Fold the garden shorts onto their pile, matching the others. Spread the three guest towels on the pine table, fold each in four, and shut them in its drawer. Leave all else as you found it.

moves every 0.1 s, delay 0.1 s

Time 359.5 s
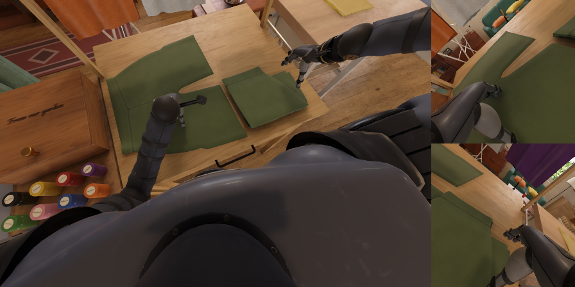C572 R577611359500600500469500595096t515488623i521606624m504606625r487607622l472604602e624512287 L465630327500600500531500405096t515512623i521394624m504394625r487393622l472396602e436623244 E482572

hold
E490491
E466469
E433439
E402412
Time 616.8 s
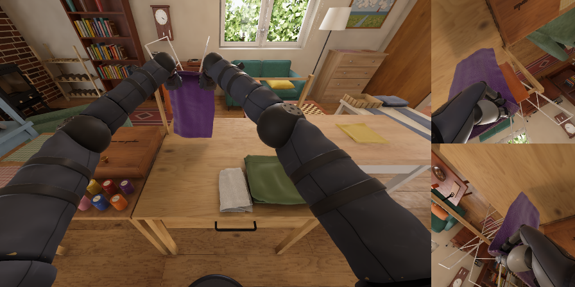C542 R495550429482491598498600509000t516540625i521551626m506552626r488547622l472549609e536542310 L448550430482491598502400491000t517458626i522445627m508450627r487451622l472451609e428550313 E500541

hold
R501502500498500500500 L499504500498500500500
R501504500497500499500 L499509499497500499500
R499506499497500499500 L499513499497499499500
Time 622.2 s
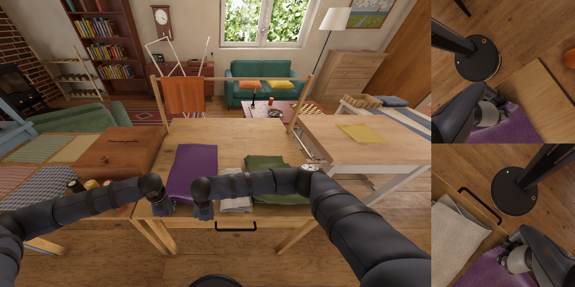C542 R495649322497572569504569428011t515535624i521561626m504560624r487564622l471565610e569587307 L447649326497572569497430572010t516463625i522437626m505438626r487436623l471435610e383588275 E500541

Rt500485501i500513499m500513501r501509499 Li499489499m499489499r501491499l501493499
Rt500495500i500504500m500507501l501503499 Lt500507500i499497500m500494500r500496499l501495499
Rl500502500 Lt500501500
Rt500501500
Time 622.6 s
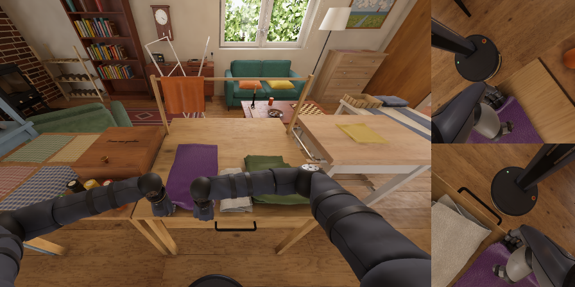C542 R495649322497572569503569428038t515520624i521573625m504573626r488573621l473574609e569587307 L447649326497572569497430572037t515479624i521427625m504428625r487427621l473426609e383588275 E500541

Ll500499500
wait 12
R500500499 L500500499
R500500496 L500500496
R500499493499500500500 L500500493499500500500
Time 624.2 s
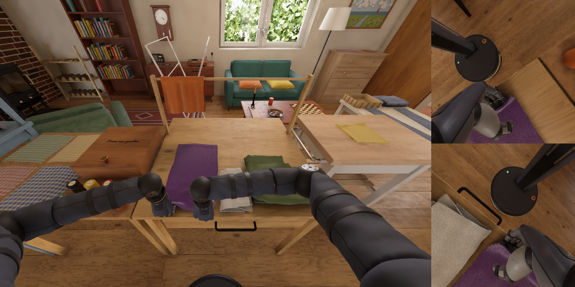C542 R495649321497572569503569428037t515521624i521573625m504573626r488573621l472575609e569587306 L447649325497572569497430572037t515479624i521427625m504428625r487427621l473425609e383588275 E500541

R500499491498500500500 L500499491498500500500
R500499490498500500500 L500499490498500500500
R500499491498500500500 L500499490498500500500
R500499491498500500500 L499499491498500500500
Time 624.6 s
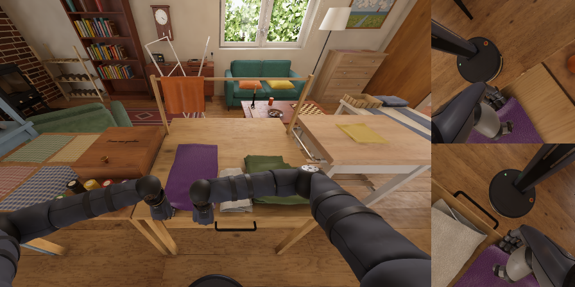C542 R495649317497574567503567426037t515521624i521573625m504573626r488573621l472575609e569587306 L447649321497574567497432574036t515479624i521427625m504428625r487427621l473425609e382587274 E500541

R500499492498500500500 L499499492498499499500
R500498493498500500500 L500499493498500499500
R500498493498500500500 L501498494498500500500
R500497494497500500500 L500497494497500500500
